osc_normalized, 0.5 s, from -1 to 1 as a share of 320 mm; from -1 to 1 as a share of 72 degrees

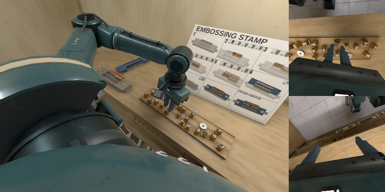R 260 -404 257, 0 0 -100, 0 100 0, 110. L 353 226 55, 0 0 -100, 13 99 1, 19. Base. Head 49 47. Camera 81 60 438, 45 52 -73, 76 -65 0

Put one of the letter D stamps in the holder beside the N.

[0.000, 0.000, 0.000, 0.000, 0.000, 0.000, -1.00, 0.000, -0.005, -0.010, 0.001, -0.001, 0.007, 0.66, 0.000, 0.000, 0.000, 0.000, 0.000]
